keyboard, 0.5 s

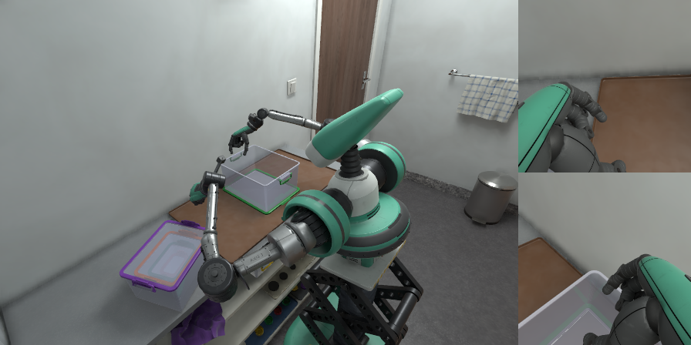R -140 646 1214, -14 90 -41, -94 0 33, 34, tips 15 13 124, 15 81 125, 6 43 75, -10 40 66, -22 39 59. L -247 686 903, 15 91 39, 94 -1 -33, 33, tips 15 -13 124, 15 -80 125, 6 -43 74, -10 -40 66, -22 -39 60. Base. Camera 866, -3 54 84, 100 6 0

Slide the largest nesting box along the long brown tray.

R> x1 B 10 -23 0.0
